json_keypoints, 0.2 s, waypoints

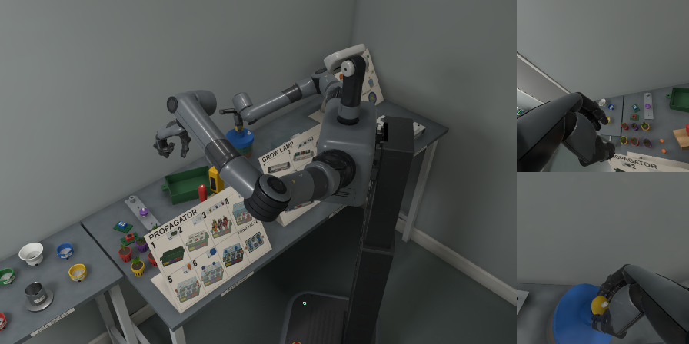R 537 -463 156, -1 0 -100, 31 -95 0, 28, tips 17 23 123, 25 67 125, 6 66 124, -14 43 56. L 550 210 511, 0 0 -100, -100 -1 0, 33, tips 17 -22 124, 26 -72 125, 6 -71 124, -13 -40 67. Base. Camera 43 1256 1366, 18 -75 -64, -98 -22 -1
{"right": {"points": [538.7, -462.9, 276.0, 529.9, -440.8, 156.0, 544.4, -486.2, 156.1], "thumb": [16.8, 22.7, 123.4], "index": [25.4, 67.4, 124.8], "middle": [5.6, 66.5, 124.4], "ring": [-13.5, 42.6, 56.0]}, "left": {"points": [549.9, 210.4, 631.1, 523.4, 209.9, 511.1, 576.3, 210.3, 511.0], "thumb": [16.8, -22.1, 123.6], "index": [25.8, -71.6, 124.8], "middle": [5.6, -71.4, 124.5], "ring": [-13.1, -40.3, 66.8]}, "base": [0.0, 0.0, 0.000]}

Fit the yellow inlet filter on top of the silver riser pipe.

{"right": {"points": [538.5, -462.4, 275.9, 531.9, -447.3, 156.0, 541.9, -478.6, 156.0], "thumb": [18.8, 37.8, 120.4], "index": [24.4, 59.5, 122.8], "middle": [5.6, 60.5, 122.4], "ring": [-13.4, 42.2, 56.4]}, "left": {"points": [549.9, 210.5, 631.0, 523.4, 210.0, 511.1, 576.2, 210.4, 511.0], "thumb": [16.7, -22.2, 123.6], "index": [25.5, -71.1, 124.8], "middle": [5.6, -70.9, 124.4], "ring": [-13.3, -40.3, 66.0]}}
